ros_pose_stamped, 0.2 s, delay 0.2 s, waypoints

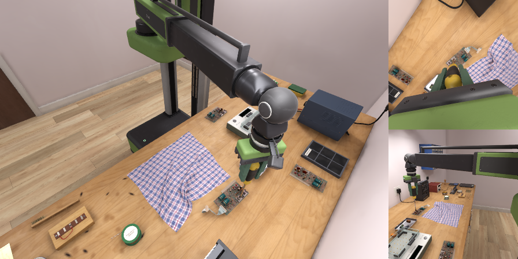R 317 841 163, 0 1 -100, 84 -54 -1, 33. Camera 654 931 646, -51 -49 -70, -71 70 3
pose: {position: {x: 0.3171, y: 0.8405, z: 0.1632}, orientation: {x: -0.877, y: -0.481, z: -0.001, w: 0.005}}
gripper: {position: 0.0330}

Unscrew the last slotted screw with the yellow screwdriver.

pose: {position: {x: 0.3187, y: 0.8418, z: 0.1672}, orientation: {x: -0.877, y: -0.481, z: 0.001, w: -0.001}}
gripper: {position: 0.0231}
